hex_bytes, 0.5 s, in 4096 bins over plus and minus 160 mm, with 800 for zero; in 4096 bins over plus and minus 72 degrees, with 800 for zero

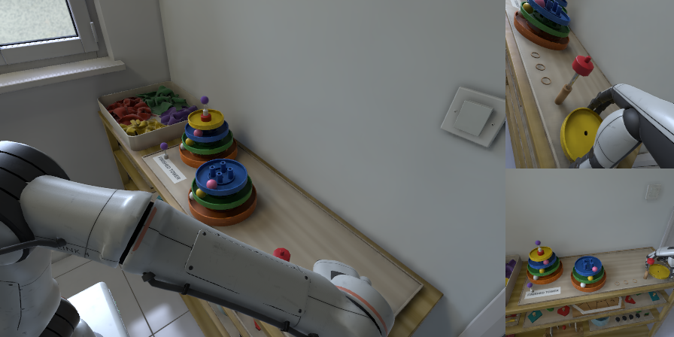R 152 629 314, 1 100 0, 31 -1 95, 116, tips 21 -4 177, 34 133 178, 9 134 178, -14 57 87, -30 57 78. Base. Camera 663, 1 61 79, 100 -2 0

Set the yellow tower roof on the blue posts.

80680572680080080040E8008008008008008008008008008038157BE7F28187C6800800800
